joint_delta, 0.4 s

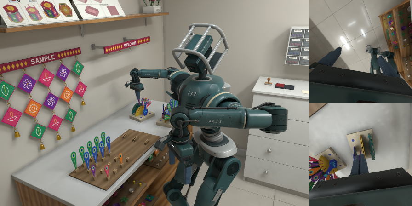R joints 99 113 -97 81 -99 93 -60, 169 -710 947, -10 -5 -99, 45 -89 0, 1. L joints -7 109 17 111 111 -91 25, 361 408 1081, 0 0 -100, 0 -100 0, 110. Torso joints 398. Base. Camera 688 1059 1632, -32 -87 -37, -93 36 -3

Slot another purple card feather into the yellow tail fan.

R493495482461502475470499 L500501500499500500500500 B500500500
